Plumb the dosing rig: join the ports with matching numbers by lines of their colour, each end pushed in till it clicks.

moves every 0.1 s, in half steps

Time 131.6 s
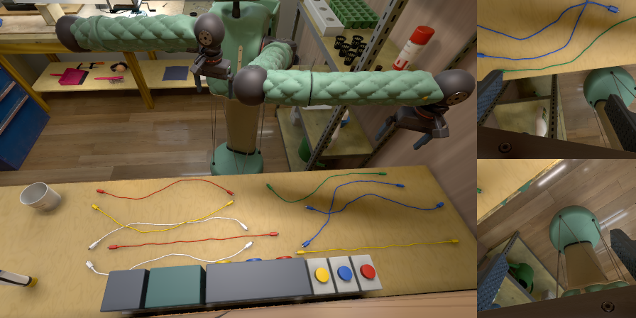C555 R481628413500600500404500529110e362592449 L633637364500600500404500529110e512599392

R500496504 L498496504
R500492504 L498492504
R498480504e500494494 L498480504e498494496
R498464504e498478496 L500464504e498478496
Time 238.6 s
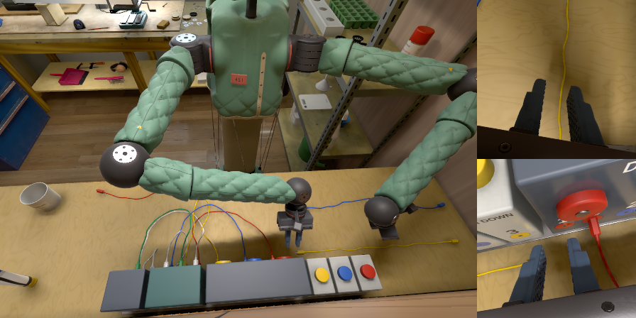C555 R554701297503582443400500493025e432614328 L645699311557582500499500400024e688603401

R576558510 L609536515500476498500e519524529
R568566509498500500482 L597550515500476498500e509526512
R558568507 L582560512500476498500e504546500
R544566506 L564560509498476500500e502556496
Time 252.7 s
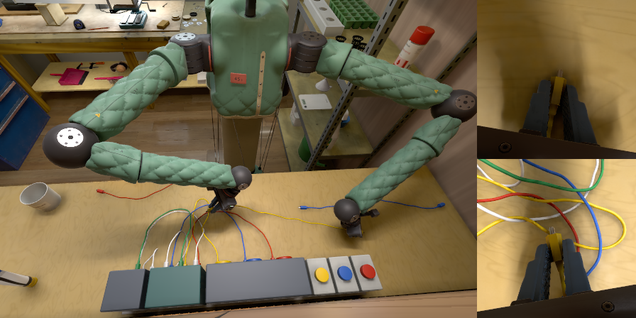C555 R475715336447582477459500591015e394609339 L635735320557582489480500402014e685621395

R498488502 L498488500500502502500
R500474500500496500500 L494476500500504502500
R502458494500490500500 L486456499500510500500e498480496
R505446488500482500500 L474444497500518498500e496474492
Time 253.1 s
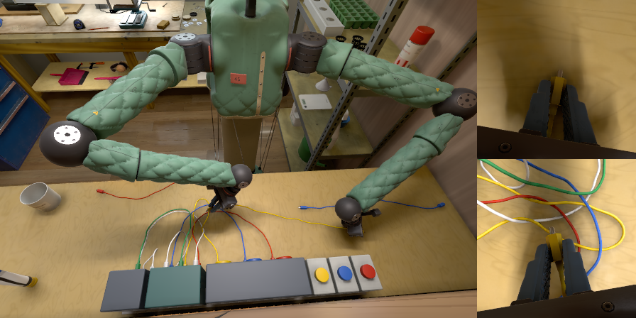C555 R476711335448582475456500590015e394606340 L634731319555582487477500403014e686619396

R509434478500474500500 L456430490500528500500
R516432469500468500500 L439426487500534500500
R520444461500466500500 L425436482500538500500
R524464455500464500500 L417456478500538500500e472480459
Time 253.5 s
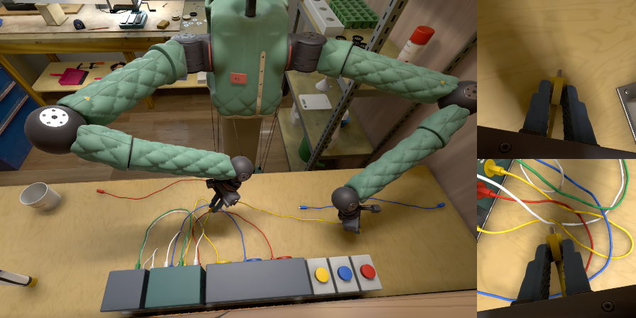C555 R479698329454582465439499579015e392595342 L623717316551582475456500410014e685612396

R524484451500462500500 L415480476500538500500e466484450
R524494449500462500500 L413490476500540500500
R524498449500460498500 L411496478500542500500
R524498453500460498500e500490502 L409496480498542500500
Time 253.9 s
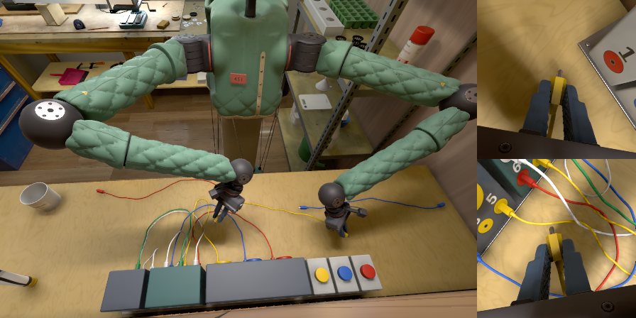C555 R484697318465582454420499560015e392592343 L606715311542582462433500426014e679610388

R524498453498460500500e502490500 L409496482498542500500
R526500453498462500500e506496498 L411496480500542500500
R524514449500462500500e500508498 L415496478500542500500
R525528445500464498500e504518494 L417496478500540500500
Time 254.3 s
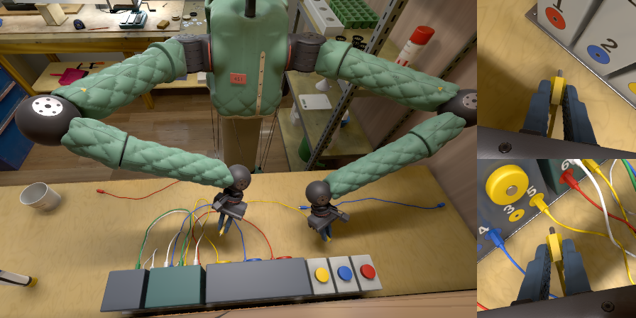C555 R490698308478582446407499536015e392590343 L588715307530582451414500449014e673609379

R525554439500462498500 L415498478500540500500
R523572437500462498500 L419502476500540500500
R519582447500464500500 L433514473500538502500
R514574455500466500500e500568490 L447520469500534502500e469506471
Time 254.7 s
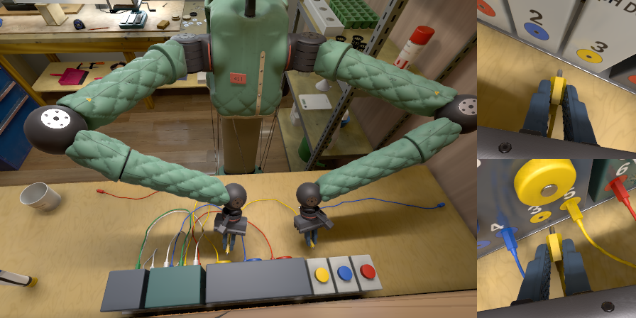C555 R495711295493582443401499511015e393597341 L572716301515582445403500474014e666608373

R509562472500472498500e486576497 L469526473500530500500e479510479
R503546484500478498500e484562501 L485524477498524500500e492528492
R500528494498486498500 L495520486500516500500e502540500
R500516500498492500500 L500514490500508500500e502538500
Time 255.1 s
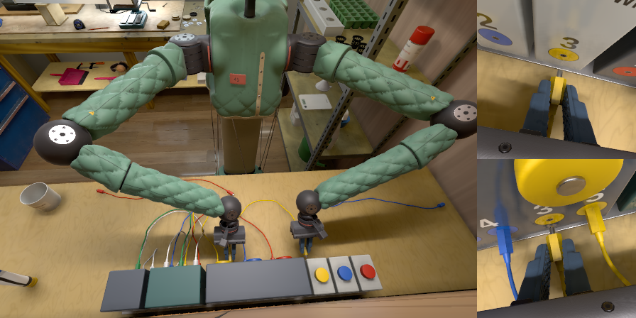C555 R496722290503582443400500494015e390607341 L568722296505582443400500491014e665612372

R500508502500496500500 L502506496
hold
hold
hold
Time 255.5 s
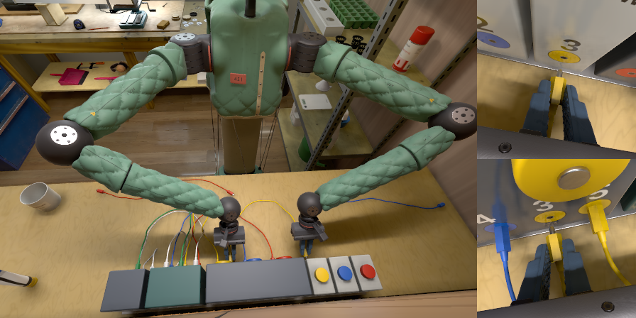C555 R496723290504582443400500493015e390608341 L569723295504582443400500492014e666614372

hold
L498496502
R498496500498502500500 L498496498500502500500
R500496498496502500500 L498498492
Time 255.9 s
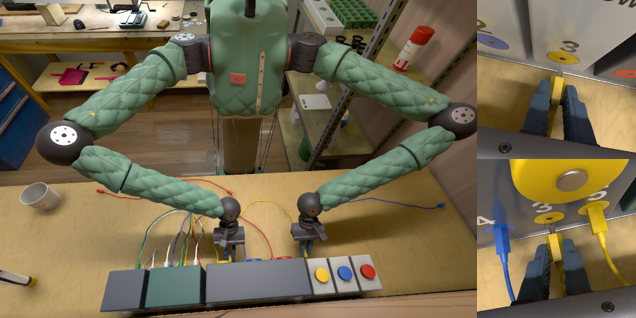C555 R496723290503582442400500494015e390608341 L569723295504582443400500493014e666614372

R500498494496502500500 L497498488
R500498492 L497498488
R498498492498502498500 L498498490500502500500
R498496492 L498498490
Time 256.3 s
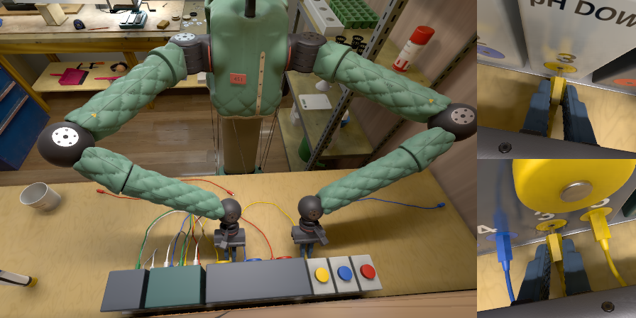C555 R497723288503580441400500495015e391609341 L569723292503582443400500494014e665614371

R498498490 L498496490
R501496488 L499494488
R501496484 L499496484498500500500
R501496478496500500500 L499496480496500500500
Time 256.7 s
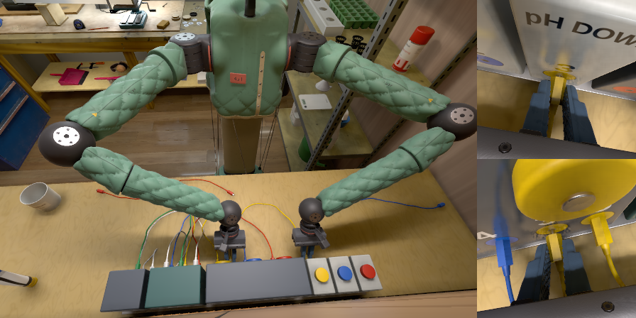C555 R497723286503581442400500495015e391609341 L569723290504582443400500494014e664614371

R499496472 L499496478494500500500
R499494476492500500500 L499496478
R499494476 L499496474
L499496474494500500500
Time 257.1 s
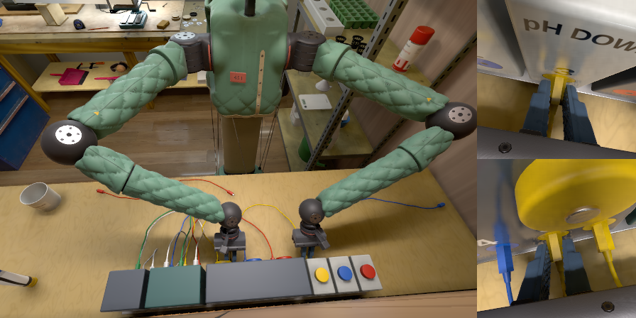C555 R497723285503581442400500495015e392609340 L569723289504582443400500494014e664614370

R499494480 L499496478
R499494486494500500500 L499496484496500502500
R498494492 L498496490
R498494498 L498496496498500500500
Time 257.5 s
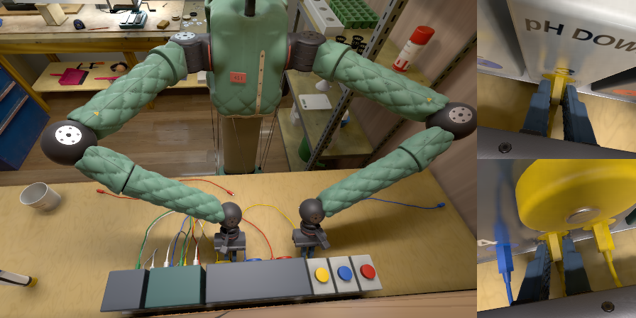C555 R497723285503581442400500495015e392609340 L569723289503582443400500494014e664615370

R498494502496500498500 L496496500
R498494504 L496496502
R498494506498500500500 L496496504
hold
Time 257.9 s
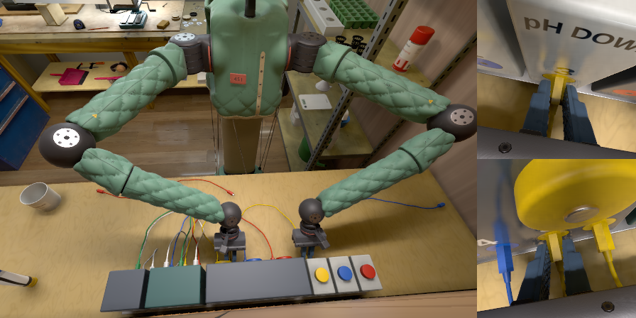C555 R497723285503581441400500495015e391609341 L569723289504582443400500494014e664615371

hold
R498496498 L496496498
R498496492496498500500 L496496492
R499496486 L497496486498502500500
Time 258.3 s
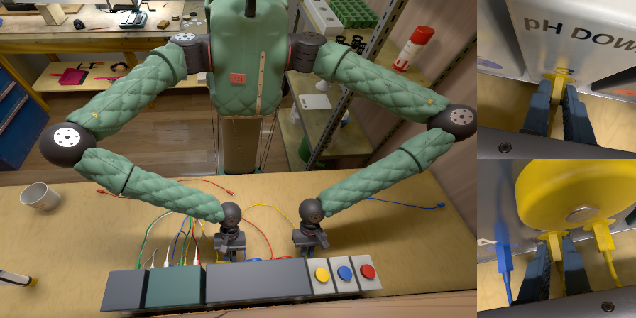C555 R497723285503581441400500494015e391609341 L569723289504582443400500494014e664615371

R499496480494500500500 L497496482
R501496476 L497496478494500500500
R501496472492500498500 L499496474
hold
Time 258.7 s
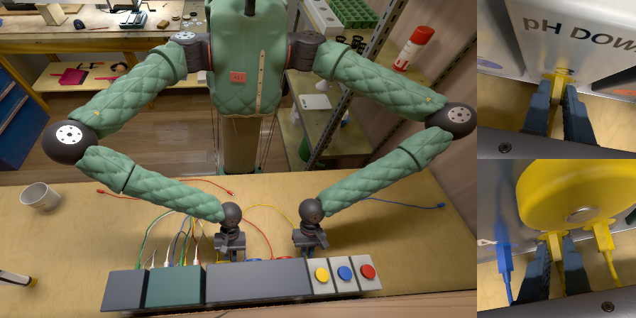C555 R497723285503581441400499495015e392610340 L569723289504582443400500494014e664615370

hold
R499496478e504510498 L497496480e492498492
R499496484494498500500e504502498 L497496486496500502500
R498496490e504500498 L496496492
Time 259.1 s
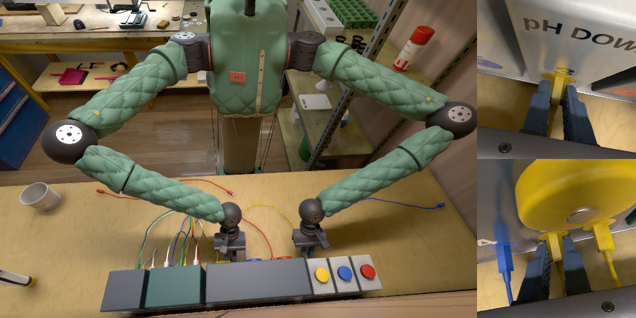C555 R497723285503581442400500494015e392609340 L569723289504582443400500494014e663614370

R500496492 L496496496498502502500
R500496494 L496496496498502500500
L496496496
hold
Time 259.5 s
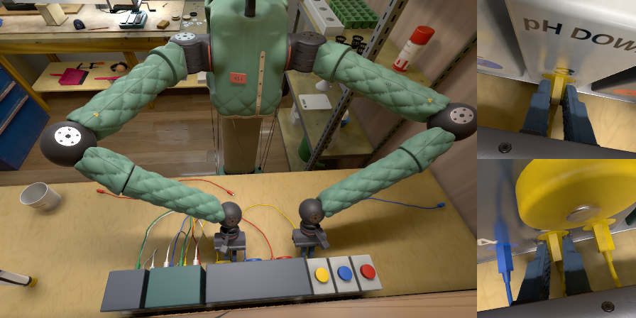C555 R497723285503581441400499494015e392609340 L569723289504582443400500494014e664614370

R498496492
hold
L496496494
R498496490 L496496490
R501496486 L497496486
R501496480 L499496480496500500500
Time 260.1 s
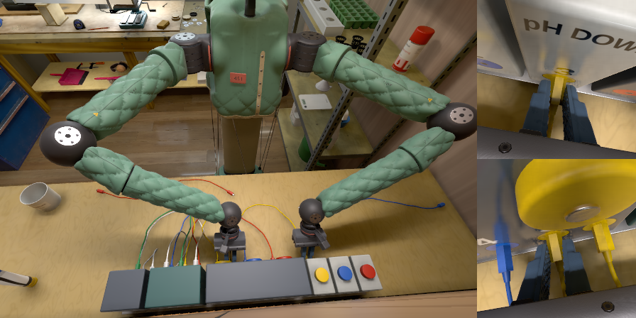C555 R497723285503581441400500494015e392609340 L569723289504582443400500494014e664614370

R501496474494500498500 L499496476494500500500
R502496468492500498500 L499496470
R502496464 L500496466
R502496460 L500496462492502502500
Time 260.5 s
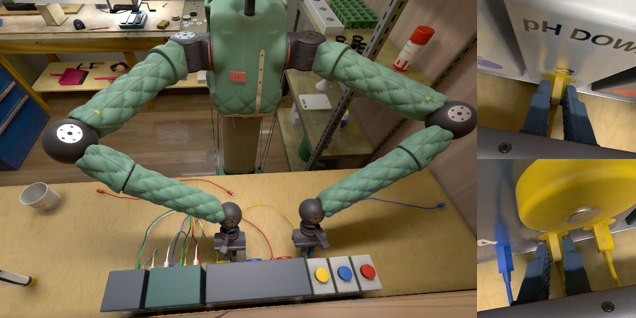C555 R497723285503581442400500494015e393609340 L569723289504582443400500494014e663614369

R502496458488500497500
R502496460
R502496468490500500500 L499496470494500500500
R501496476492500500500 L499496480
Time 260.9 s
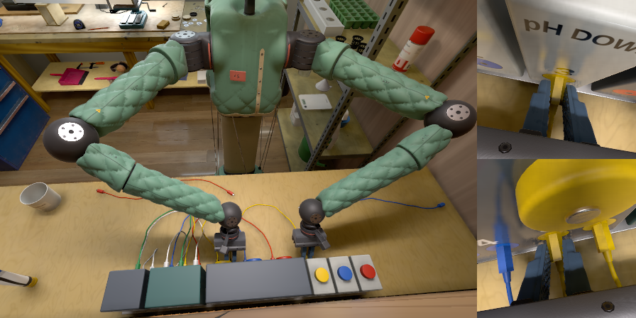C555 R497723285503581442400500494015e393610340 L569723289503582443400500494014e663614369

R501496486 L499496488496502500500
R498496492494500498500 L498496494
R498496492 L496496496
R498496492
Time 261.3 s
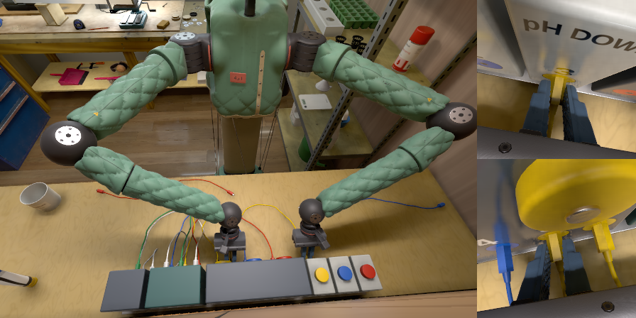C555 R497723285503581442400500494015e392609340 L569723289504582443400500494014e664614370

L496496494498500502500
hold
hold
L498496492
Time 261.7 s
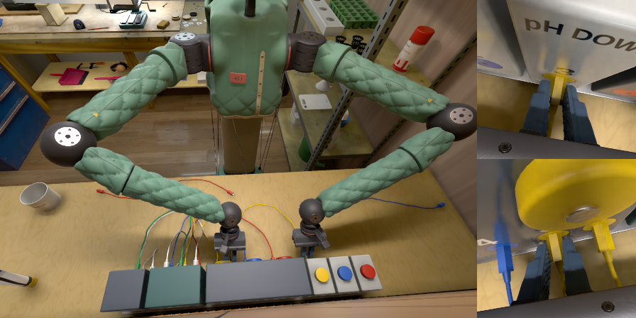C555 R497723285503581441400500494015e392609340 L569723289503582443400500494014e664614370

R498496490 L498496490500500500500
R499496484 L499496486
R499496480494498500500 L499496480496500500500
R499496474492498500500 L499496476
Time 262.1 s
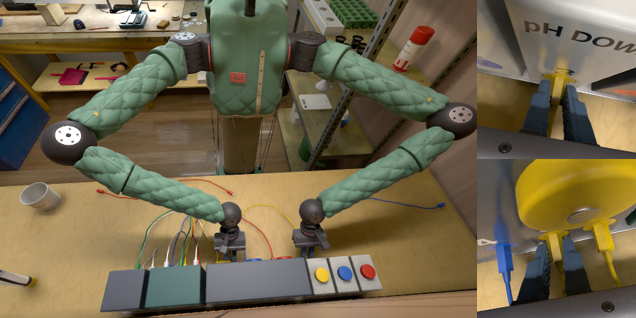C555 R497723285503581441400500494015e392609341 L569723289503583444400500494014e664614370

R502496468 L499496470494500500500
R502496462490500498500 L500496466
R502496458 L500496460492500500500
R502496452488500497500 L500496456
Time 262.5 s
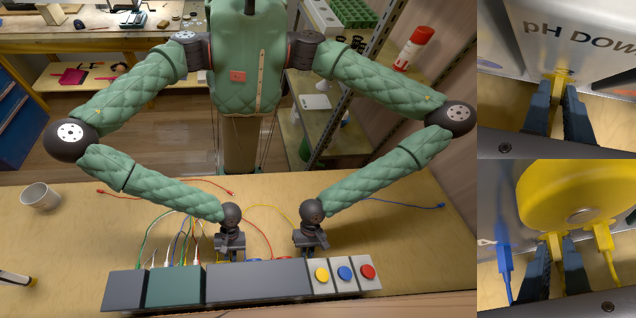C555 R497723285503581442400500494015e393610340 L569723289504583444400500494014e663615369

R503496446 L500496452490500500500
R503496446486500497500 L500496450
R502496448 L500496452
R500496458488500497500e504502498 L500496462492500502500
